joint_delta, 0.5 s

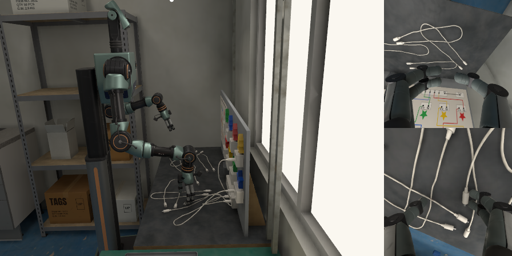R joints -5 14 85 21 -87 67, 350 -305 31, -12 12 -99, 35 -92 -15, 80, tips 0 -49 146, 12 48 146, -12 48 146. L joints -30 13 138 8 -85 -80, 332 261 221, 38 0 -93, 0 100 0, 21, tips 0 20 129, 12 -19 131, -12 -19 131. Torso joints 889. Base. Camera 254 -1572 740, 11 96 -27, 99 -12 -3

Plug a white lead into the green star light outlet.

R514515465517519485499t500500500i500499501m500500501 L501499499499499499501t500500500i500499500m500499500 B500500500
